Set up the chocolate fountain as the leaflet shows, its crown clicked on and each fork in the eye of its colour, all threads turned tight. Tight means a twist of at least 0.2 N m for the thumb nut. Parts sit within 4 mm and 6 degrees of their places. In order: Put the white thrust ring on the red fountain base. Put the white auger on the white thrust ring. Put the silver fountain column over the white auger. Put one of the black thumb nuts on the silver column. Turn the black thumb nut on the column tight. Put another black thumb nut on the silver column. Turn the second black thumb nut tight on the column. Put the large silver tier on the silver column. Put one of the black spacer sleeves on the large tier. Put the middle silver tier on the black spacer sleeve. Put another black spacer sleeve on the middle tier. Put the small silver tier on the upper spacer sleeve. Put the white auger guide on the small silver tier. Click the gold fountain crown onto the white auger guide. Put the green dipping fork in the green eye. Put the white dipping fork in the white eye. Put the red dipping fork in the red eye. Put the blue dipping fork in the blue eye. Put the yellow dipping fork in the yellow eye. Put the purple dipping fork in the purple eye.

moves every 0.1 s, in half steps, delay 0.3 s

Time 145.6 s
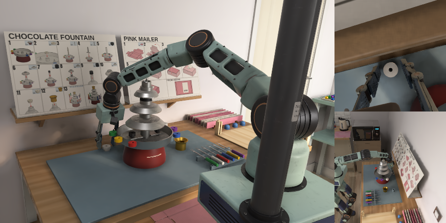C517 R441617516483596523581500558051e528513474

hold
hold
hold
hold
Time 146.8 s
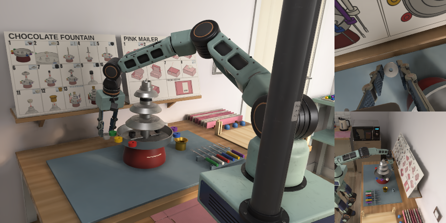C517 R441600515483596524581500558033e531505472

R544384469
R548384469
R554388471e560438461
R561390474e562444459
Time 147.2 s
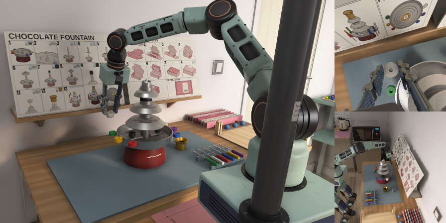C517 R447574509483596524581500558033e540490466

R570392479e565448454
R575394483e564452449
R578402487e560456448
R578412491e556462448
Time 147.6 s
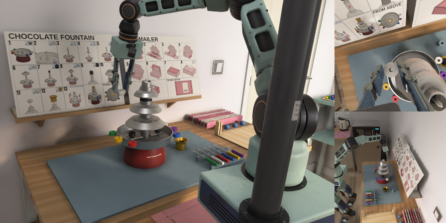C517 R462547502483596524581500559033e556473454

R567444493e545474459
R553476496
R530506501
R513522501
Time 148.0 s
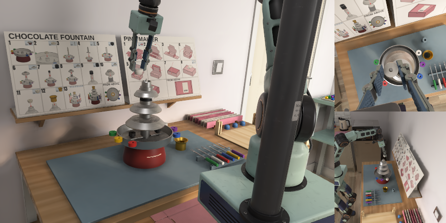C517 R478529500483596524581500559033e568464443

R504522501
R502512501
R500506500
R500504500
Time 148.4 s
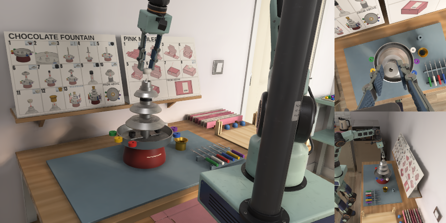C517 R482532500483596524581500558033e571463441

hold
hold
hold
R500506500
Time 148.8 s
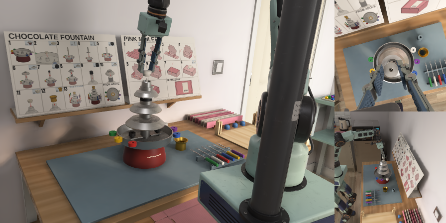C517 R482533500483596523581500558033e571463441

R500514500
R500516500
R500512500
R500512500
R500514500
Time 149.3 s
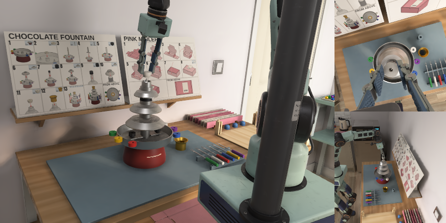C517 R482534500483596524581500558033e571464441

R500514500
R500514500
R500512500
R500510500
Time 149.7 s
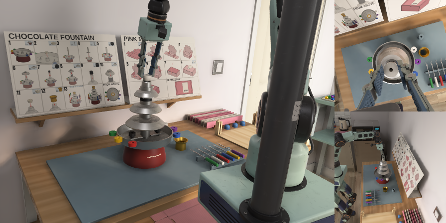C517 R482537500483596523581500558033e571464442

hold
R500502500500500500518
hold
hold
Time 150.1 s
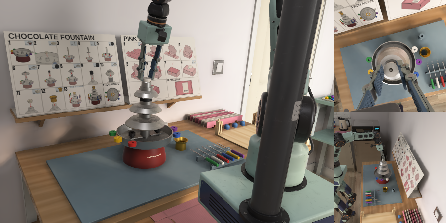C517 R482540499483596523581500558033e571464442

hold
hold
hold
R503484497
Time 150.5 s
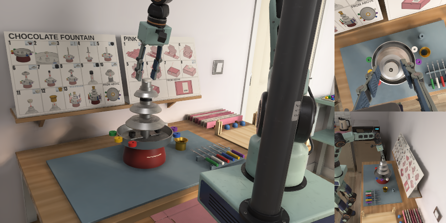C517 R482540499483596523581500558051e571464442

R507468492500500500528e511494489
R517456494500498500500e516494485
R528456504500494500500e522494483
R551478528502488501500e538502495
R573508551502484501500
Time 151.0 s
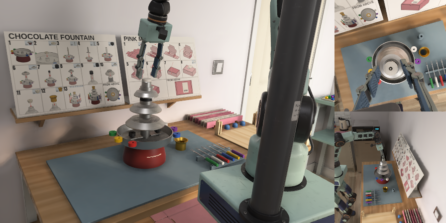C517 R482537499483596524581500559051e572463441

R586536567501482503500
R590554568501482503500
R585572562503480503500e574538530
R576586552503480503500e573546534
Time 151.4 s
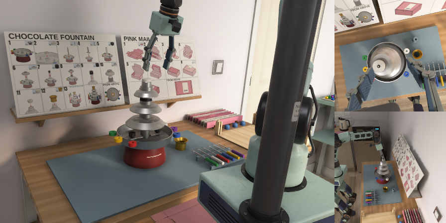C517 R495533506480595523575500566079e583465441

R565600542503480503500e566550534
R553610531503478503500e557552535
R545620523503478503500e552558537
R539620521503480503500e546562537
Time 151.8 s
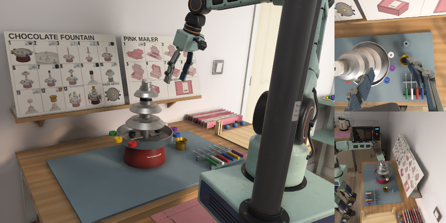C517 R513549518474594521565501576079e599475447

R536624518503480503500e542566537
R529622513503480503500e535568537
R515612510501484503500e523562536
R505598510501488503500e508554535
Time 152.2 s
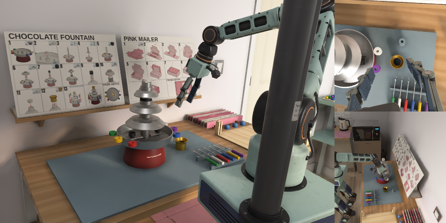C517 R521572523469593519553501585079e607485454

R497570507502494501500e498536527
R494542504
R493520502
R496510500
